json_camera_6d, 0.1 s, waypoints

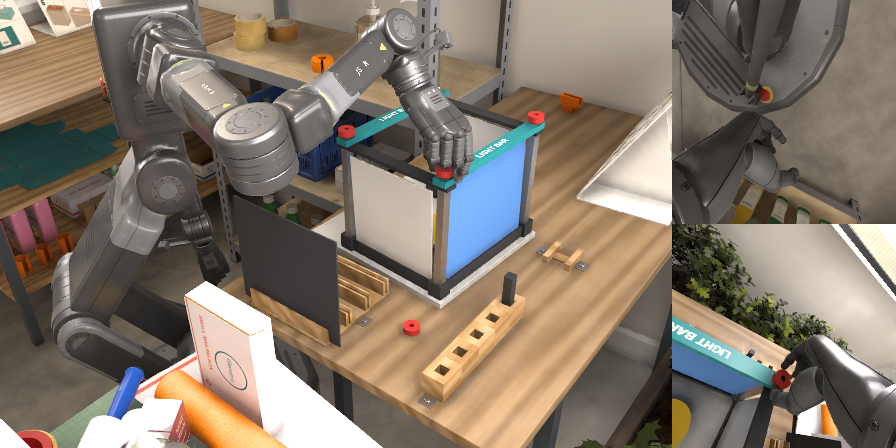R 175 -87 1119, 7 84 54, 64 38 -66, 21, tips 15 21 124, 15 72 125, 6 43 74, -10 40 65, -21 40 58. L -361 139 2050, -7 16 98, -33 -93 13, 27, tips 15 -17 124, 15 -76 126, 7 -44 74, -10 -40 66, -21 -39 59. Base. Camera 1629, -5 -83 -56
{"right": {"position": [0.175, -0.087, 1.119], "rotation": [0.763, -0.394, 0.513, 0.643, 0.380, -0.665], "gripper": 0.021, "thumb": [0.015, 0.021, 0.124], "index": [0.015, 0.072, 0.125], "middle": [0.006, 0.043, 0.074], "ring": [-0.010, 0.040, 0.065], "little": [-0.021, 0.040, 0.058]}, "left": {"position": [-0.361, 0.139, 2.050], "rotation": [-0.941, 0.318, -0.117, -0.332, -0.935, 0.128], "gripper": 0.027, "thumb": [0.015, -0.017, 0.124], "index": [0.015, -0.076, 0.126], "middle": [0.007, -0.044, 0.074], "ring": [-0.010, -0.040, 0.066], "little": [-0.021, -0.039, 0.059]}, "base": [0.000, 0.000, 0.000]}

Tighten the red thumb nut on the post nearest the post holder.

{"right": {"position": [0.175, -0.087, 1.119], "rotation": [0.569, -0.481, 0.667, 0.820, 0.269, -0.505], "gripper": 0.021, "thumb": [0.015, 0.022, 0.124], "index": [0.015, 0.072, 0.125], "middle": [0.006, 0.043, 0.074], "ring": [-0.010, 0.040, 0.066], "little": [-0.022, 0.040, 0.059]}, "left": {"position": [-0.361, 0.139, 2.050], "rotation": [-0.941, 0.317, -0.117, -0.331, -0.935, 0.129], "gripper": 0.027, "thumb": [0.015, -0.018, 0.124], "index": [0.016, -0.076, 0.125], "middle": [0.007, -0.044, 0.074], "ring": [-0.010, -0.040, 0.065], "little": [-0.021, -0.039, 0.059]}, "base": [0.000, 0.000, 0.000]}
